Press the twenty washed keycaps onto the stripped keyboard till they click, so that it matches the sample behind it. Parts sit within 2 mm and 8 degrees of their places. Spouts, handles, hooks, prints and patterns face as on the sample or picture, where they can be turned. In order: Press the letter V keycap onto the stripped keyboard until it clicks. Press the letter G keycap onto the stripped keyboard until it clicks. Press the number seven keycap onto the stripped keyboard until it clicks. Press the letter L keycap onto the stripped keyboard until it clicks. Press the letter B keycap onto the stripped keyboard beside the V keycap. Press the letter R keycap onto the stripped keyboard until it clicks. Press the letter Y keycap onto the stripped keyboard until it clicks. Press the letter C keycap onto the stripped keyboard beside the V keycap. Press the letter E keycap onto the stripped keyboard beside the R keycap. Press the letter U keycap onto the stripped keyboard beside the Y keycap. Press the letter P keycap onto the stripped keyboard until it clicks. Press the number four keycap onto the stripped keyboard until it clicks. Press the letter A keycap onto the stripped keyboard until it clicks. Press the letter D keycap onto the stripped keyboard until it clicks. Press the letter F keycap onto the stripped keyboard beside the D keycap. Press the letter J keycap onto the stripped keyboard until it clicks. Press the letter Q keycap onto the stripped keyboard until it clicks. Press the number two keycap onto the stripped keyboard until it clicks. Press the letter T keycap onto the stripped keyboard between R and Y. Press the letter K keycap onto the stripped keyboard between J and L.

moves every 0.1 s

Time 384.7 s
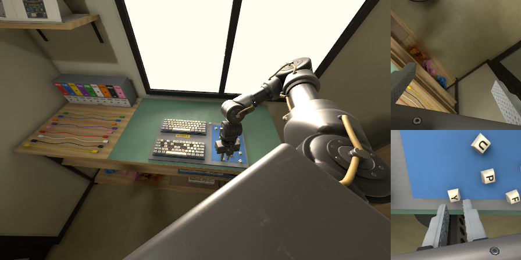C550 R539660331502599486599500516022e586558357 L354568250500600500416500446110e373487190 E467550

hold
hold
hold
R500504500
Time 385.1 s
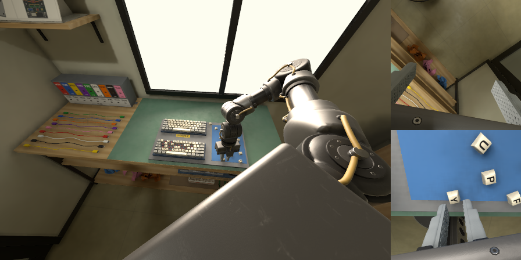C550 R539661331502599486599500516022e586559357 L354568250500600500416500446110e373487190 E467550

R499508500
R499508500
R499504500500500500487
Re503504499
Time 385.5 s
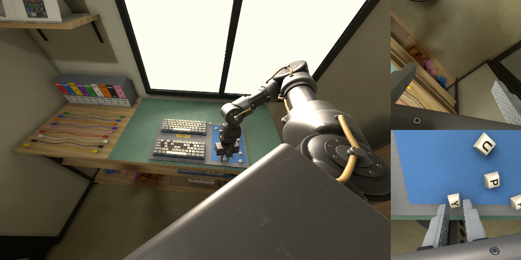C550 R539664331502599486599500516022e585560357 L354568249500600500416500446110e373487190 E467550

hold
hold
R500499500
R499493501500499500500
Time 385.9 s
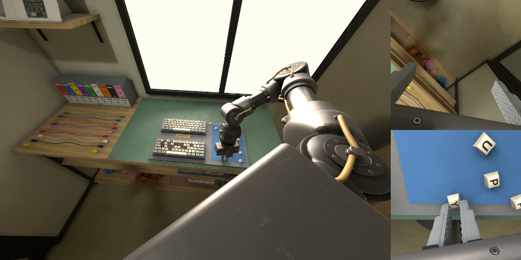C550 R539663331502599486599500516013e586561357 L354568250500600500416500446110e373487190 E467550

R495484502500497500500
R483475506500489500490
R468470511500480500500
R452474518500470499500
